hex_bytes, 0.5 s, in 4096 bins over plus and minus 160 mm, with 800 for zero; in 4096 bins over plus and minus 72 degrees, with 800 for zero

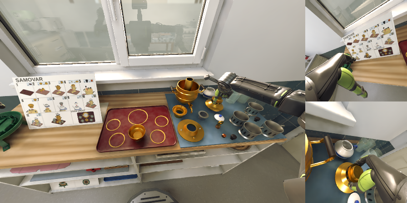R 423 457 518, 1 100 0, 72 -1 69, 59, tips 16 15 124, 23 89 128, 6 88 126, -10 41 57, -22 41 51. L -469 239 191, 0 100 -1, 56 -1 -83, 96, tips 15 12 123, 21 -106 124, 4 -106 125, -13 -107 122, -28 -104 102. Base. Head -6 42. Camera 544, 0 67 74, 100 0 0

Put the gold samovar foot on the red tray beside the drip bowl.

7DD2364FA8008066708988008008008008008008008008008008008008008008007FA8097FD800800800000800800800800800800800800800800800800800800800800800800800800
